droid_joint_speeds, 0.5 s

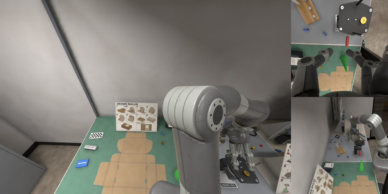R joints -55 29 -94 122 7 70 94, 418 -194 330, -3 -11 -99, -97 -26 6, 37, tips 0 -31 176, 30 125 157, 0 29 178, -30 120 161. Torso joints 841. Base. Camera 23 181 903, 75 22 -62, 28 -96 0

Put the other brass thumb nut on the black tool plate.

[-0.23, -0.09, 0.34, 0.17, 0.15, -0.34, -0.28, 0.75, 0.000, 0.000, 0.000, 0.000, 0.000, 0.000, 0.000, 0.000, 0.000, 0.000, 0.000, 0.000, -0.002, 0.000, 0.000, 0.000]
